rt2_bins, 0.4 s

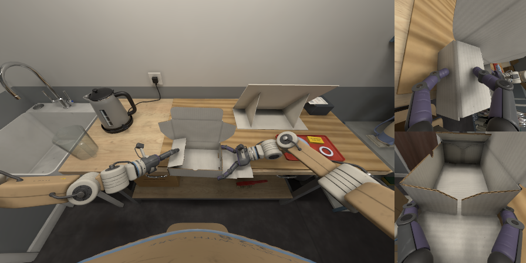R 408 -96 30, 2 90 -44, 100 -2 0, 126, tips 0 -83 140, 0 79 141. L 414 114 89, 67 -59 -44, -9 -66 75, 47, tips 0 33 146, 0 -30 146. Base. Head 0 48. Camera 95 0 594, 67 0 -75, 0 -100 0

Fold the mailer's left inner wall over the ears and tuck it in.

0 128 128 127 128 128 128 0 128 128 128 128 128 128 128 123 121 186 121 123 153 128 133 129 128 119 129 128 128 128 128 128
